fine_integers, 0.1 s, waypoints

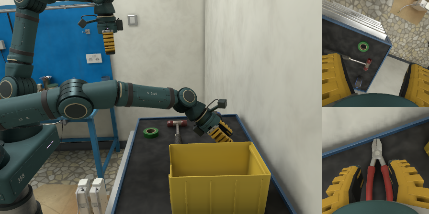R 873 -34 69, 72 -15 -67, -20 -98 0, 40. L 469 156 352, 0 0 -100, -23 97 0, 77. Camera 703 -783 499, -6 92 -38, 100 4 -6
87262,-3360,6886,27854,-2880,12305,3998,46902,15552,35172,3714,-31169,-15,7735

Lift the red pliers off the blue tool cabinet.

87209,-3141,5851,27936,-2587,12436,6543,46903,15537,35171,3719,-31168,-13,7673
